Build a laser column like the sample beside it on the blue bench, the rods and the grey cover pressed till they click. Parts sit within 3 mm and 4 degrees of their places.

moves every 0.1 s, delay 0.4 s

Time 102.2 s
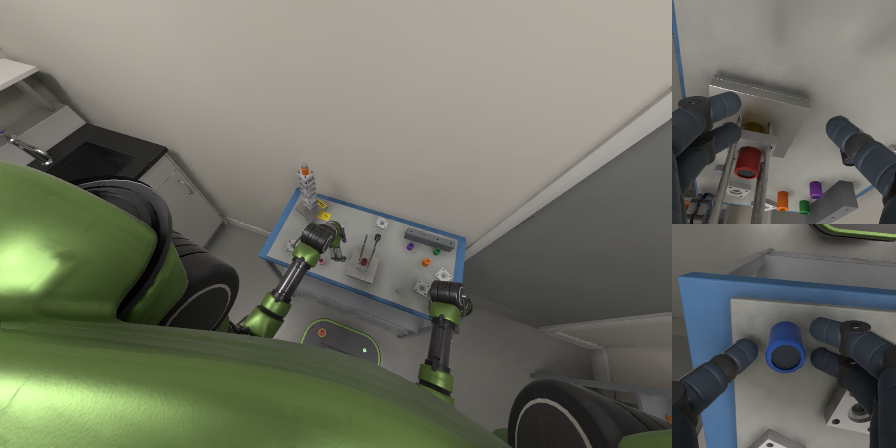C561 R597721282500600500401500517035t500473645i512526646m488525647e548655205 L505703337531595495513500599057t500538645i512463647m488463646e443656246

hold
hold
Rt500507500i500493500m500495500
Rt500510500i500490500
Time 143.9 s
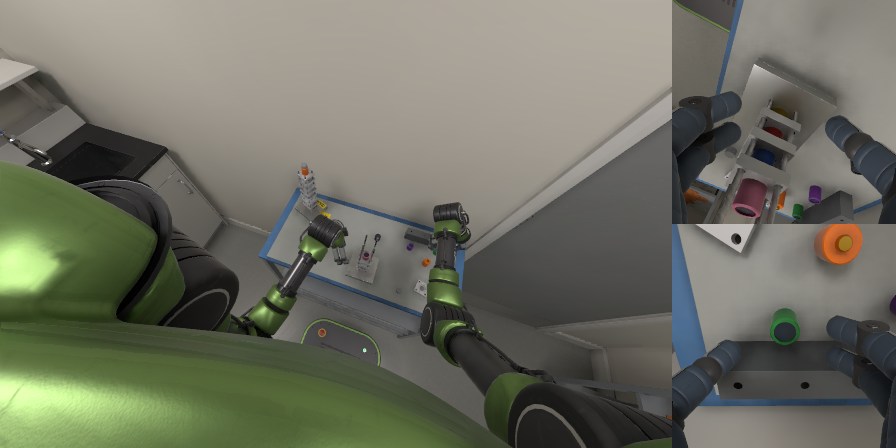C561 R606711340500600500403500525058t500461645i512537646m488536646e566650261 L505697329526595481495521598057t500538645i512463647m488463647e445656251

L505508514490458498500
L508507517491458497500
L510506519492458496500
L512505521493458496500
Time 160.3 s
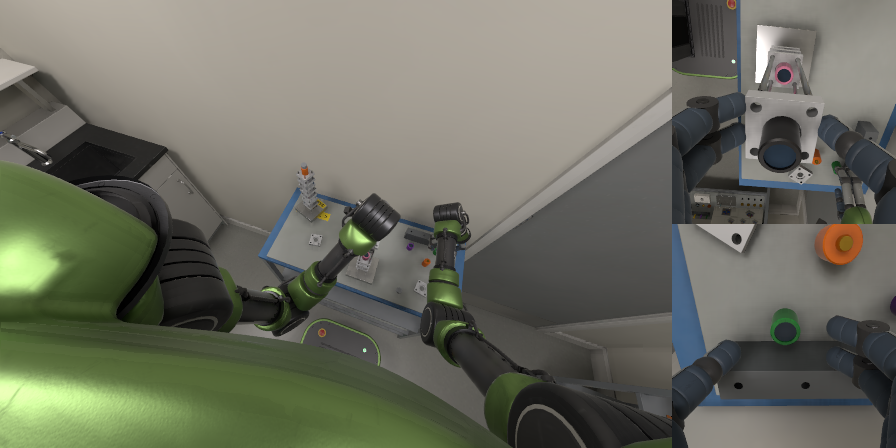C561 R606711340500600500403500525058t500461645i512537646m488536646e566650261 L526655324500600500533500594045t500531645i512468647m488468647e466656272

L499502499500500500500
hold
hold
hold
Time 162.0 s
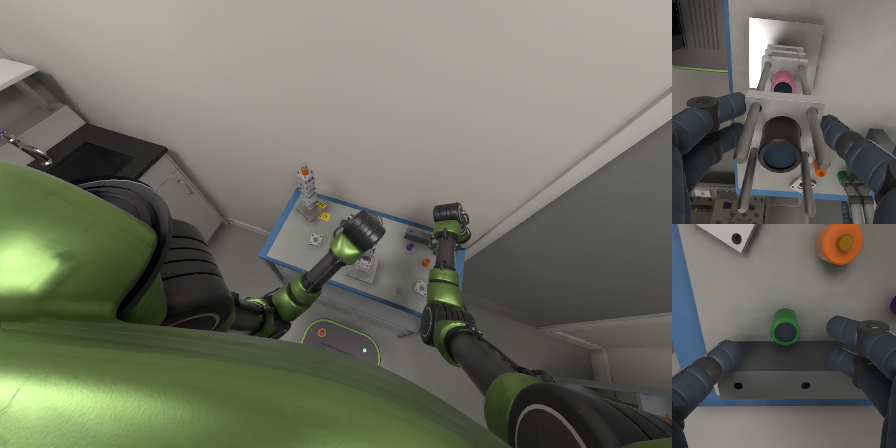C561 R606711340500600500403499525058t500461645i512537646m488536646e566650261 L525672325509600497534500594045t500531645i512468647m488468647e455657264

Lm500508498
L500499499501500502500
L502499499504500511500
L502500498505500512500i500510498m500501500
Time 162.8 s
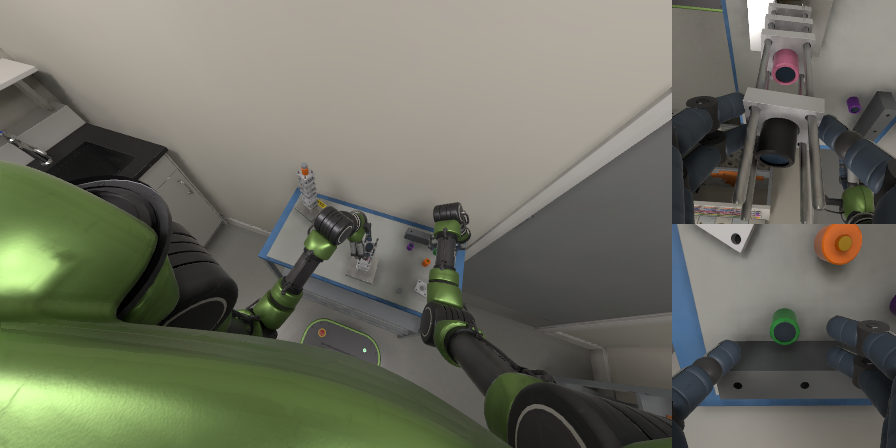C561 R606711340500600500403500525058t500461645i512537646m488536646e566650261 L525673325534593487534500594043t500530645i512468647m488473646e447657256

L499523499
L499525499
L499525499
L499521499500500500500
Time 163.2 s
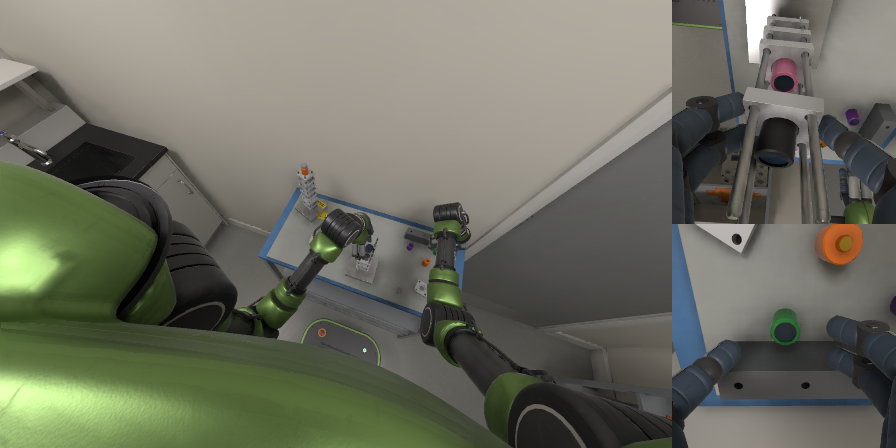C561 R606711340500600500403500525058t500461645i512537646m488536646e566650261 L525676325529595490534500594043t500530645i512468647m488472646e447657258

L499516499
L499510499
hold
hold
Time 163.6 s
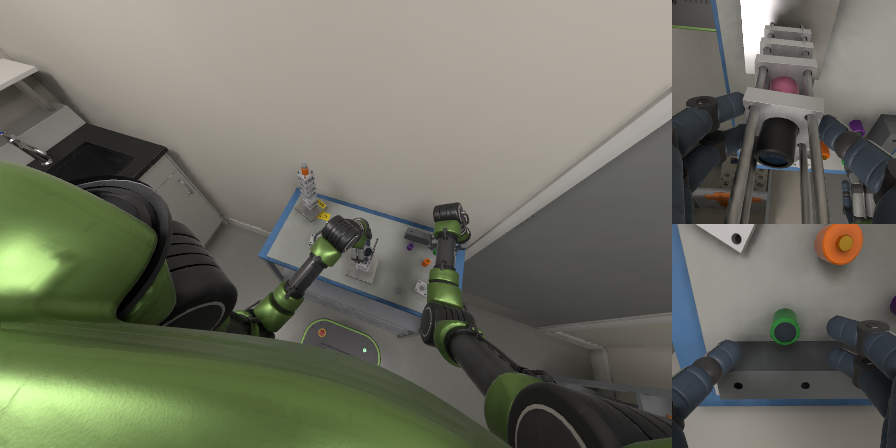C561 R606711340500600500403500525058t500461645i512537646m488536646e566650261 L525683325529595490534500594043t500530645i512468647m488472646e445657255

hold
Rt500504500i500496500m500496500 Lt500495499i500508499m500501501
Rt500512500i500489500m500489500 Lt500498500i500503500
Rt500504500i500497500m500497500 Lt500501500i500499500m500499500
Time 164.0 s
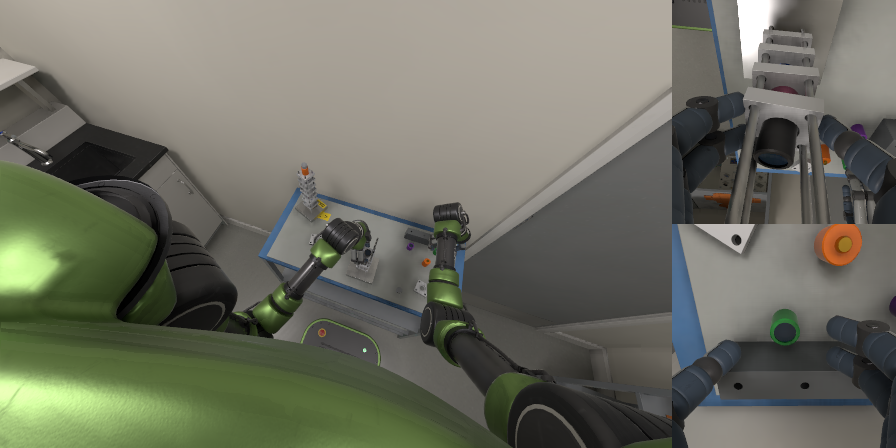C561 R606711340500600500403500525058t500461645i512537646m488536646e566650261 L525686325530595489534500594043t500530645i512468647m488472645e445657255

Rt500517496i500487497m500487497 Lt500502500i500498500m500498500
Rt500504500i500495500m500495500 Lt500503500i500497500m500496501
Rt500513497i500490498m500490498 Lt500504500i500496500m500495501
Rt500497502i500501501m500501501 Lt500506500m500491502
Li500499499m500489502
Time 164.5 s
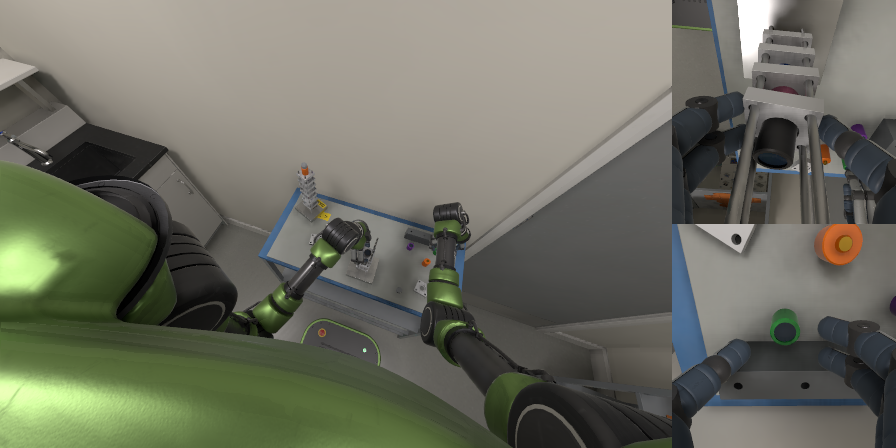C561 R606711340500600500403500525046t500468645i512531646m488531647e566650262 L525686325530595489534500594043t500530645i512467647m488472645e445657255

Lm500489502
Ri500501501 Lm500496501
R500500499 L498498499m500501500
R500508499 L489493503
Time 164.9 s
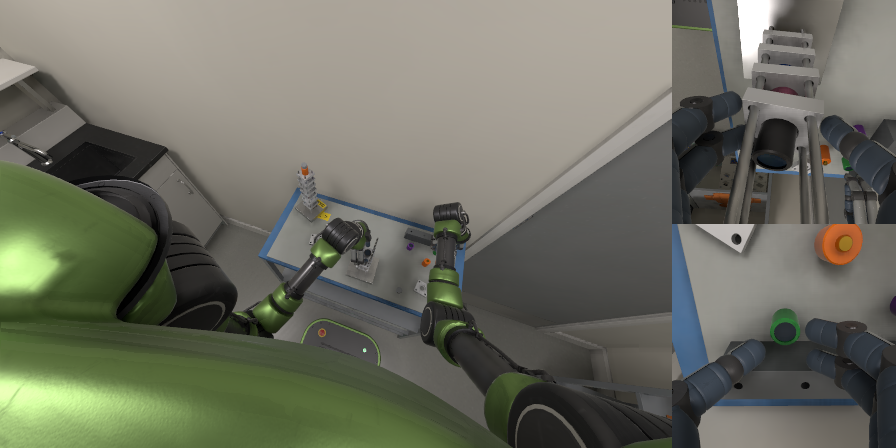C561 R606711340500600500403500525027t500479643i512522645m488522645e566650261 L525686325530595489534500594051t500535645i512463647m488470645e445657255

R500516499 L478488507500499500500m500502500
R500521499500501499500 L464485511500497500500
R500522499 L454486514500494500500
R499520498 L443490517500486500500
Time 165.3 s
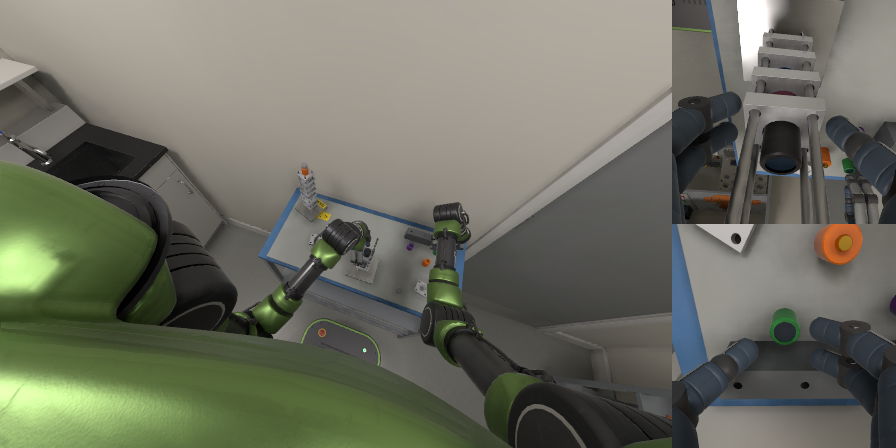C561 R606711340500600500403500525035t500473645i512526646m488525646e566650261 L525687325529595489534500594058t500538645i512463646m488461647e444657254

R499517498 L435495519500477500500
R500511498500500500500 L430498521500471500500
R500505499 L428500523500469501500
L426499524500470501500
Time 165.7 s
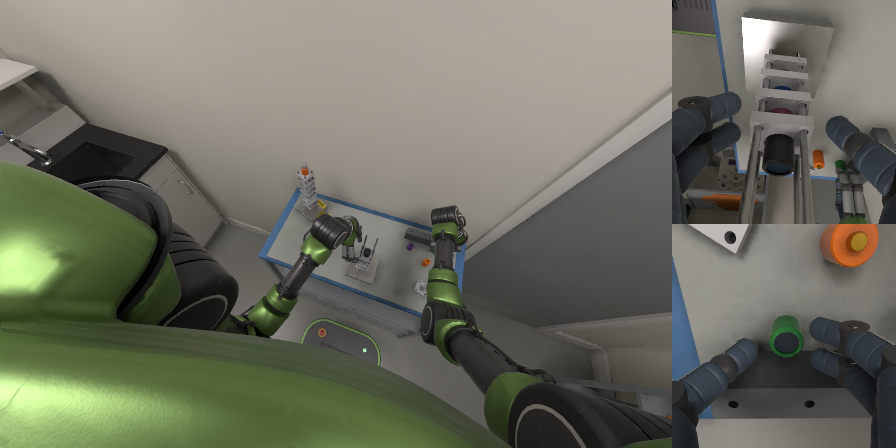C561 R607716340500600500403500526035t500473645i512525647m488525646e566649262 L515683328530595490532500595058t500538645i512463646m488463646e443656251

L426498524500471501500
L425498523501472501500
L425498521501473501500
L424500519500474501500
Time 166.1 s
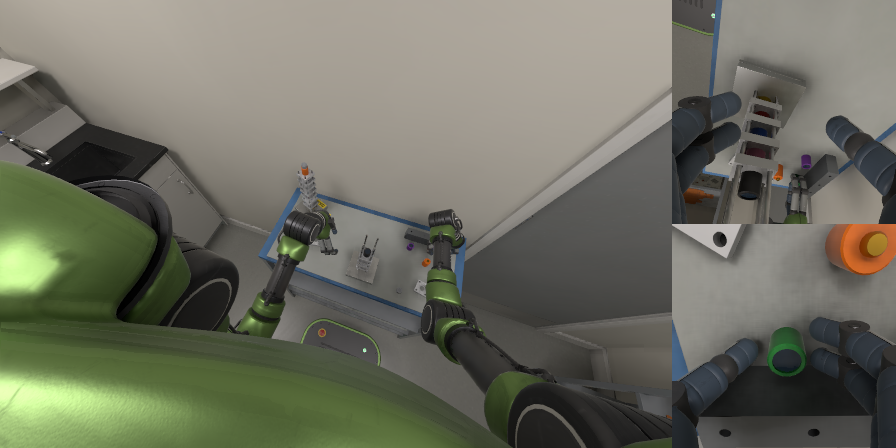C561 R607721340500600500403500526035t500473645i512525647m488525646e567649263 L494682335532595498505500600057t500538645i512463646m488463647e444655242

L424501517500475501500
L427503515500477501500
L431504513500479501500
L438504511500483501500
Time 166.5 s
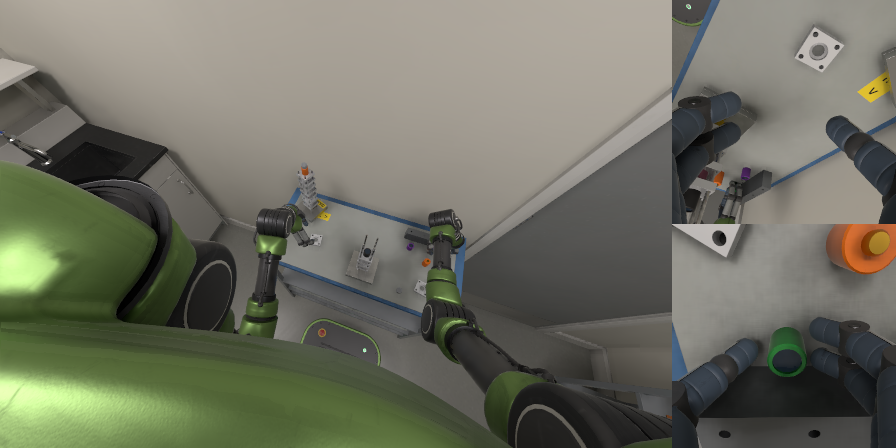C561 R607721340500600500403500526035t500473645i512525647m488525646e567649263 L470682343531595508473500596057t500538645i512463646m488463647e450654239

L446503509500485501500
L457502508500488501500
L467501506500491501500
L479501504
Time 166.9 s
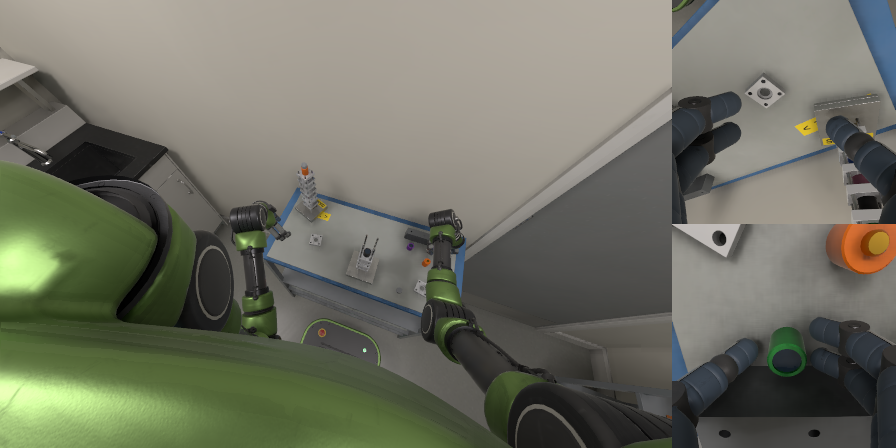C561 R607721340500600500403500526035t500473645i512525647m488525646e567649263 L447682348528595516449501586057t500538645i512463646m488463647e456655244

hold
L496500500500499501500
L500499499
hold
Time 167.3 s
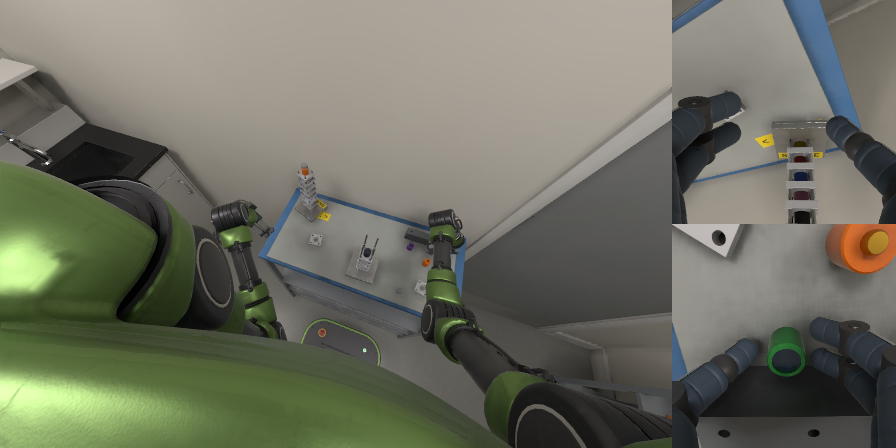C561 R607721340500600500403500526035t500473645i512525647m488525646e567649263 L431683351525595519437501578057t500538645i512463646m488463647e457656250

hold
Rt500508500i500495500m500493500
Rt500510500m500490500
Rt500505500i500495500m500496500
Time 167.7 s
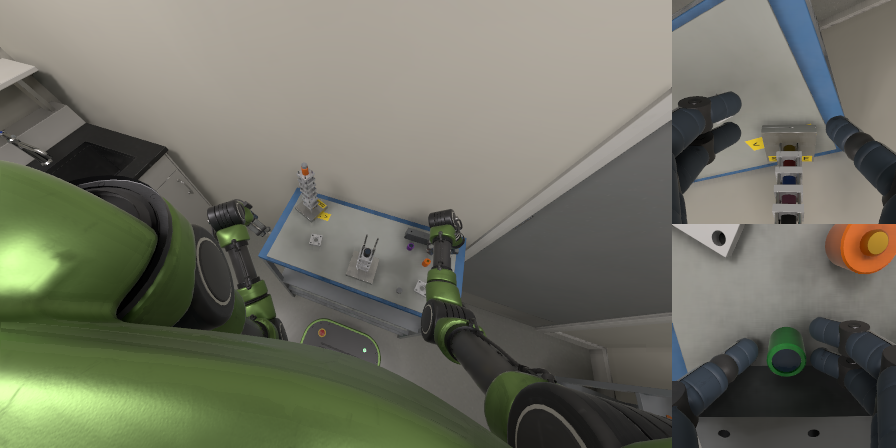C561 R607721340500600500403500526035t500473645i512525647m488525646e567649263 L428684352524595520436500576057t500538645i512463646m488463647e457657251

Rt500504500i500495500m500496500
Rt500499500i500495500m500501500
Rt500503499i500499499m500498499
Rt500505498i500499499m500496499
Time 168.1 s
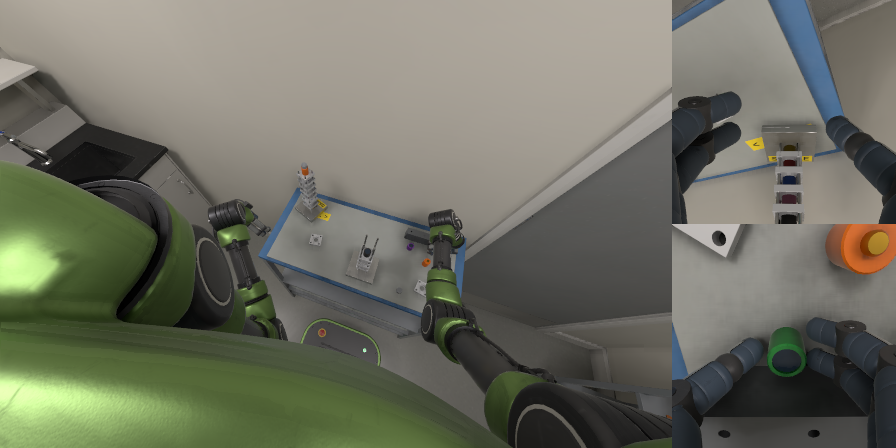C561 R607721340500600500403500526025t500479645i512522647m488521646e567649263 L428683352524595520435500576057t500538645i512463646m488463647e457657251

Rt500504498m500497499
R500495499500498500500t500503499m500496499
R500487498500495500500
R501480493500489500500m500495499
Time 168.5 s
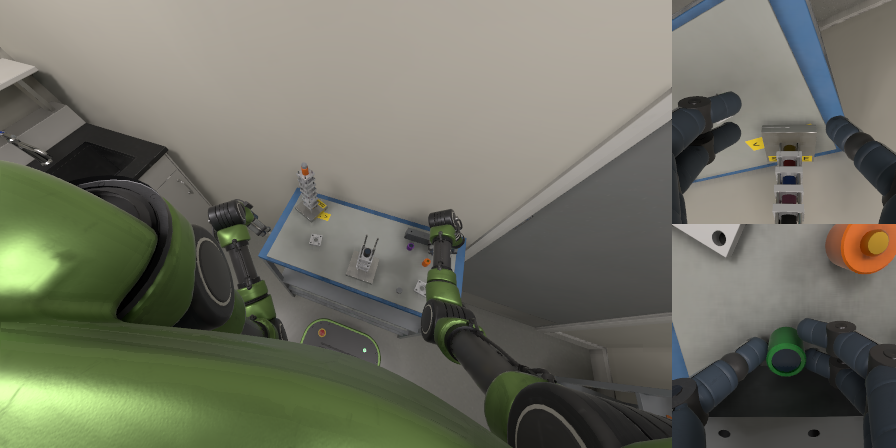C561 R607721340500600500403500526021t500481646i512517646m488520646e567649263 L428683352524595520435500576057t500538645i512463646m488463647e457657251

R503478484500481500500t500503500
R504480473500472500500i500499500
R506485462500465500500
R506490457500462500500t500504499m500495499
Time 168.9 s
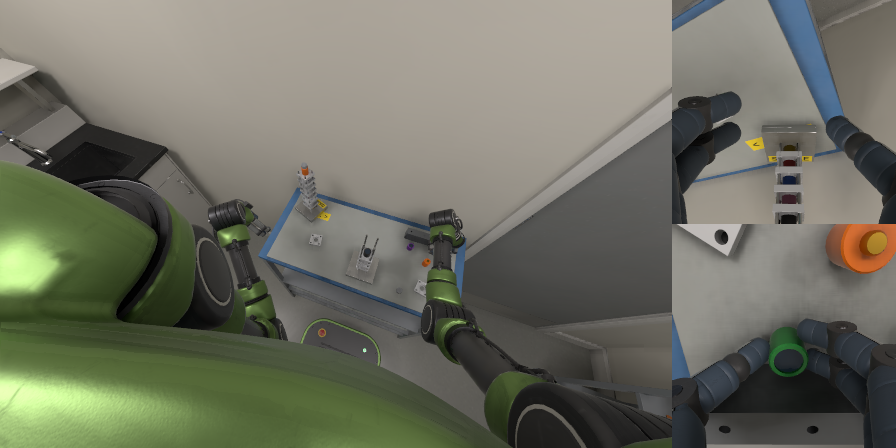C561 R607720340500600500403500524019t500482645i512517646m488520646e567649262 L428683352524595520435500576057t500538645i512463646m488463647e457657251

R507494457500461500500t500505498i500498499m500494498
R504496462500463500500m500493498
R501497469501467500500t500506498i500497499m500492498
R499498476501472500500t500506498m500491497
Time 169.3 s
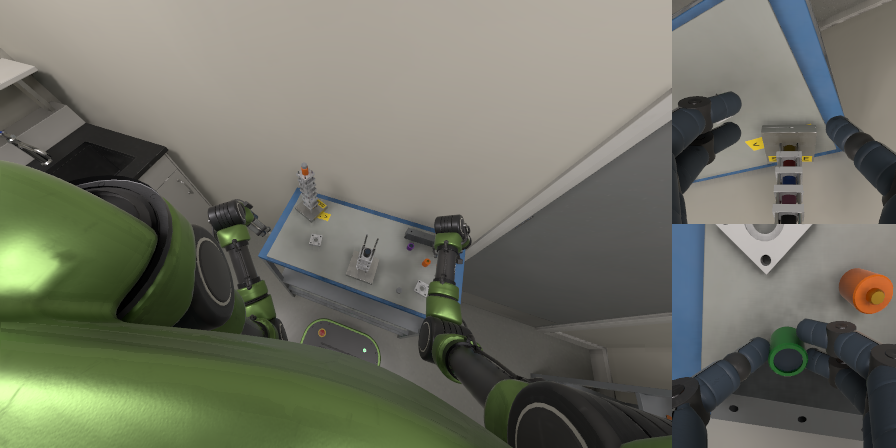C561 R608713333500600500400500498019t500482645i512517646m488519647e564654250 L428683352524595520435500576057t500538645i512463646m488463647e457657251

R497500481500477500500
R496501486500484500500
Rt500505498i500499500m500492498
R498500496t500504499m500493498
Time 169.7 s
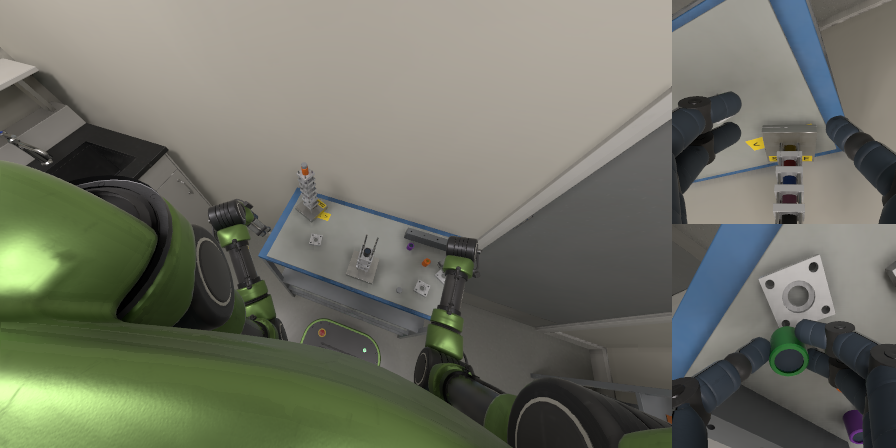C561 R609712321500600500410500457017t500483645i512516645m488519647e560657234 L428683352524595520435500576057t500538645i512463646m488463647e457657251

hold
Ri500499500
hold
R500500499
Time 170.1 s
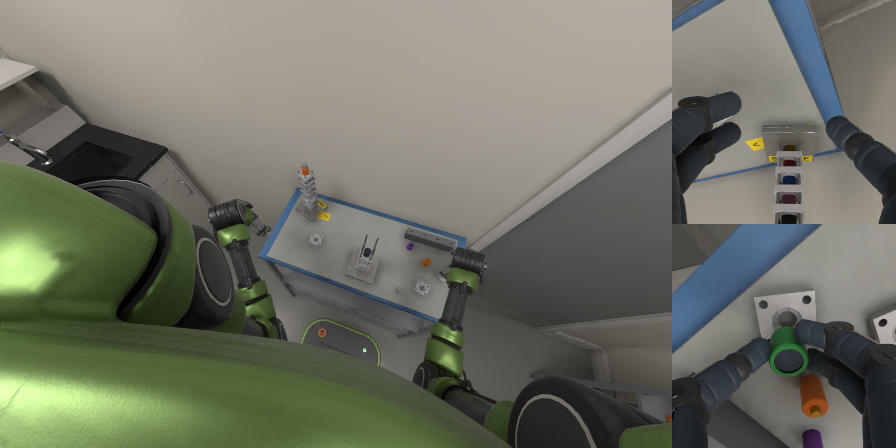C561 R609712316500600500421500439017t500483645i512515645m488519647e557657227 L429683352524595520436500576057t500538645i512463646m488463647e457657251

R502505498
R503511497500500501500
R503514496499500502500
R502514497
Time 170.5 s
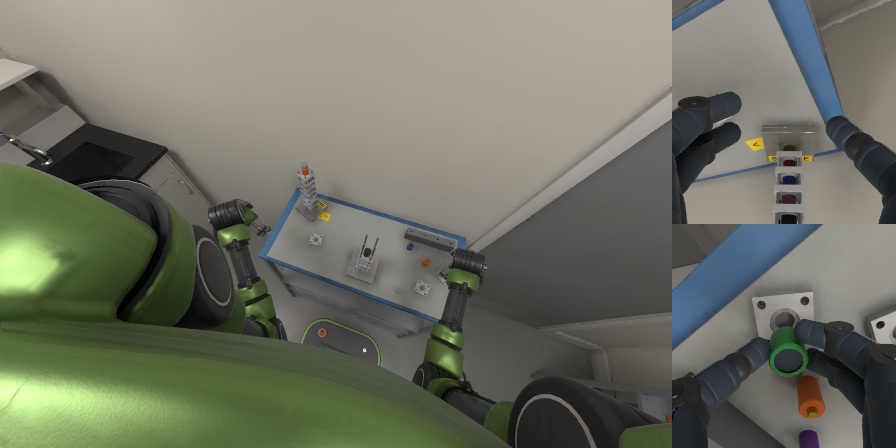C561 R608712316500600500421500439017t500483645i512515645m488519647e557657227 L428683352524595520435500576057t500538645i512463646m488463647e457657251

R501513498499500502500
R501511499
R500507499
hold
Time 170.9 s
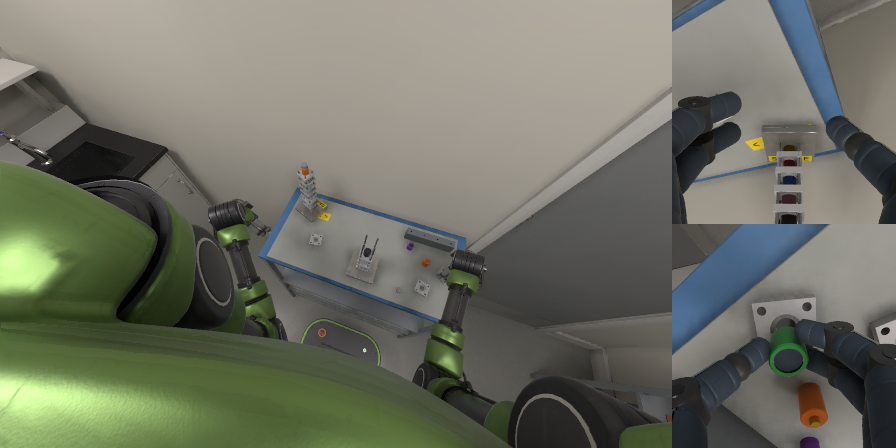C561 R609715315499600500421499439017t500483645i512515646m488519647e557657227 L429683352524595520435500576057t500538645i512463646m488463647e457657251

hold
hold
R500500499t500504499m500494498
Rt500501500i500499500m500498500
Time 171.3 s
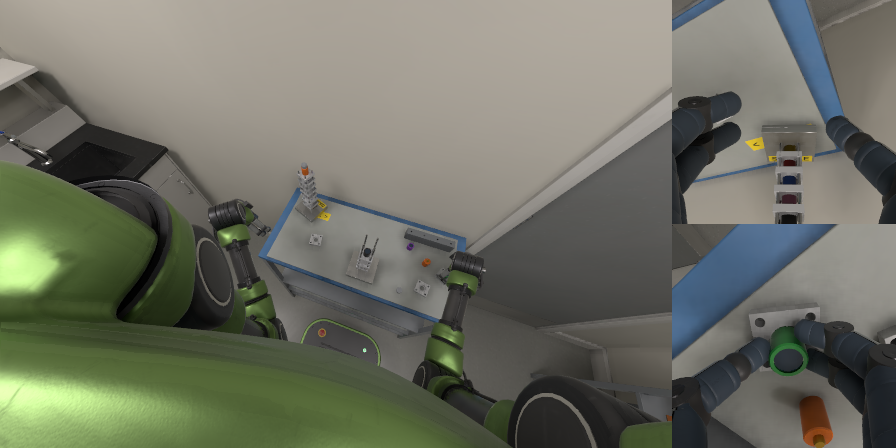C561 R609719315497600499421497439017t500483645i512515646m488519647e558657228 L428683352524595520435500576057t500538645i512463646m488463647e457657251

Rt500499500i500501500m500501500
Rt500498500i500503500m500502500
Rt500496500i500504500m500503500
Rt500496500i500505500m500504500
Rt500488500i500513501m500511500
Rt500481500i500519501m500518500
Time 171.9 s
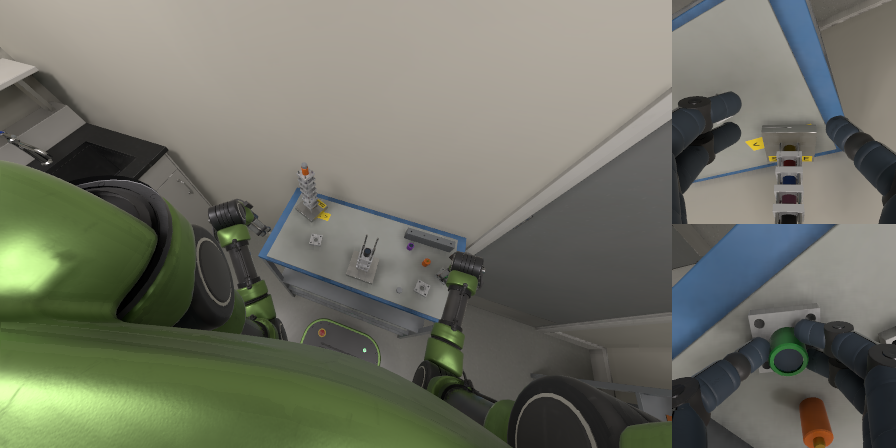C561 R609719315497600499421497439018t500482645i512515646m488520647e558657228 L429683352524595520435500576057t500538645i512463646m488463647e457657251

Ri500517501m500514500
hold
hold
hold
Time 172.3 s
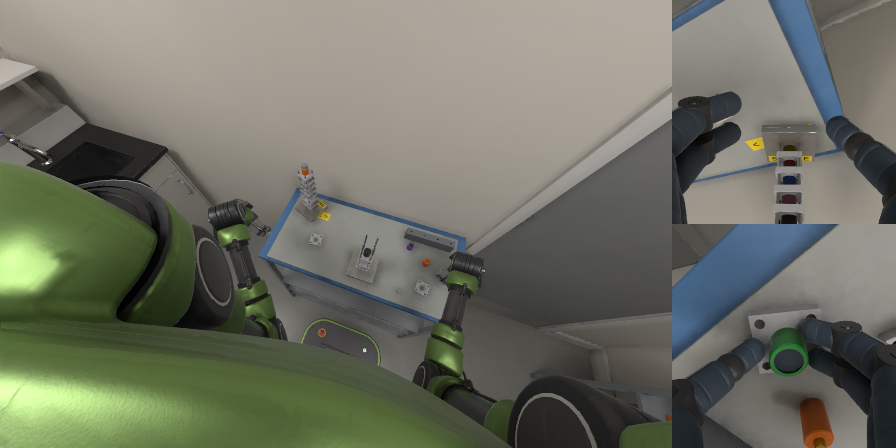C561 R609719315497600499421497439030t500476646i512522646m488525647e558657228 L428683352524595520435500576057t500538645i512463646m488463647e457657251

R499501499
R498507500501499499500
R496513500501499498500
R496512500501500497500
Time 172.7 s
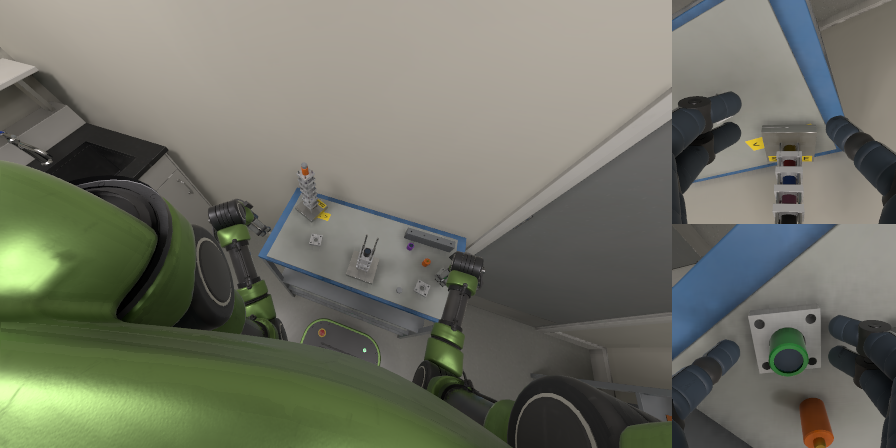C561 R609719315497600499421497439061t500460645i512538647m488538647e558657228 L428683352524595520435500576057t500538645i512463646m488463647e457657251

R497507499501500498500
R499502499
hold
R500501499m500501500
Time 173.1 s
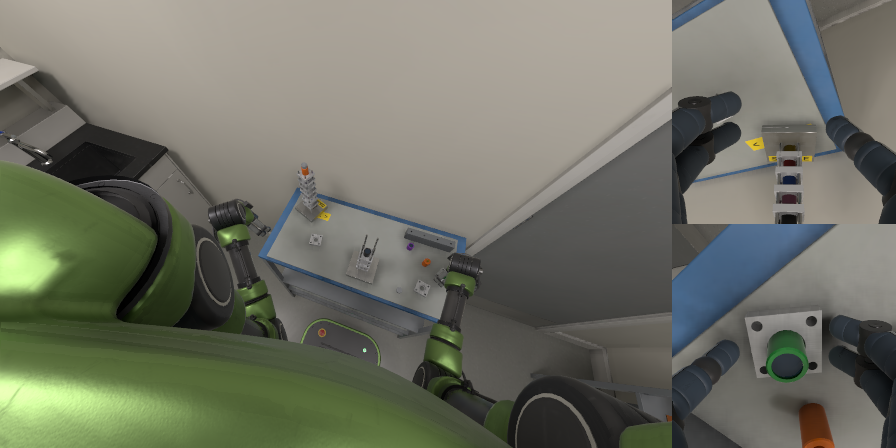C561 R609722315498600499421498438061t500460645i512539647m488539647e558657228 L428683352524595520435500576057t500538645i512463646m488463647e457657251

Ri500501500
Rt500505500i500495500m500495500
hold
Rt500505500
Rt500505500i500495500m500495500
Rt500505500i500495500m500495500
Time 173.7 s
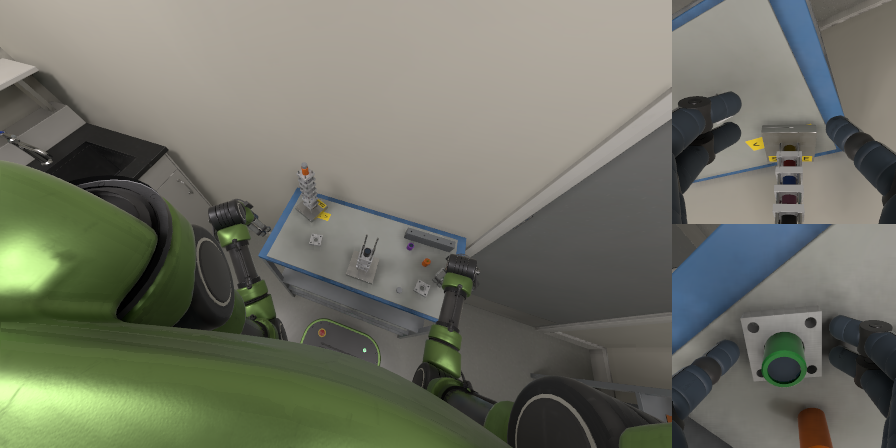C561 R609723315500600500421499438061t500460645i512539647m488539647e557657227 L429683352524595520435500576057t500538645i512463646m488463647e457657251

Rt500505500i500495500m500495500
Rt500505500i500495500m500495500
Rt500501500i500499500m500499500
Rt500504499i500497499m500497499
Rt500508498i500494499m500494499
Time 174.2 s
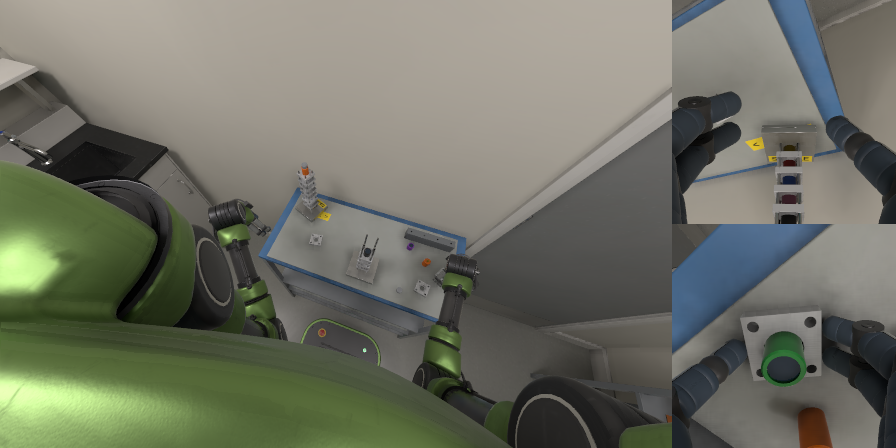C561 R609723315500600500421500438050t500467645i512533647m488533647e558657227 L429683352524595520435500576057t500538645i512463646m488463647e457657251

Rt500509498i500493499m500493499
hold
R499496499t500509498i500493499m500493499
R496487500500499500500
R490476502500496500500
R480466505500492500500
R469460506500489500500
R461455507500488500500
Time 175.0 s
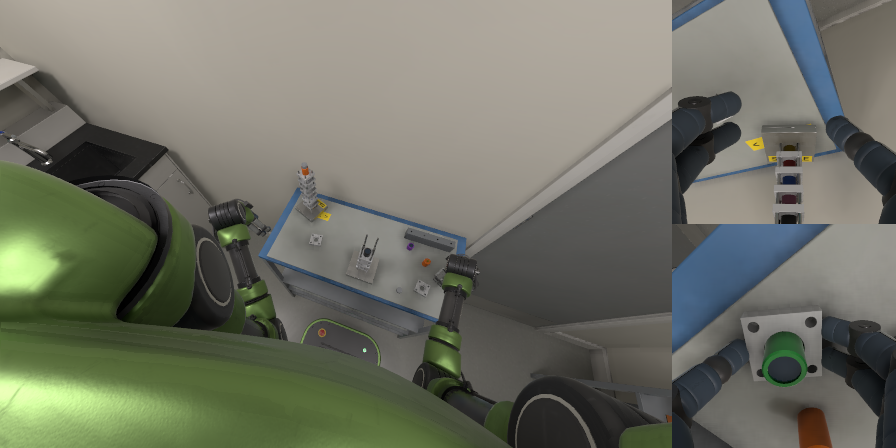C561 R608723315500600500421499438046t500469645i512531647m488531647e557657227 L429683352524595520435500576057t500538645i512463646m488463647e457657251

R456452507500488500500
R454450507500488500500
R453449505500489500500
R452449504500489501500
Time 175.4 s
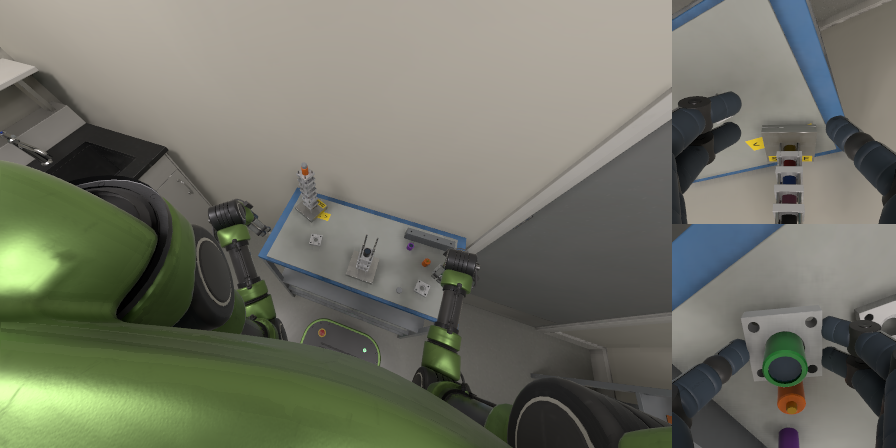C561 R602712317500600500427500432046t500469645i512532647m488532647e556657225 L428683352523595520435500576057t500538645i512463646m488463647e457657251

R452449504500490501500
R452449504500491501500
R452449503500491501500
R452449503500491501500
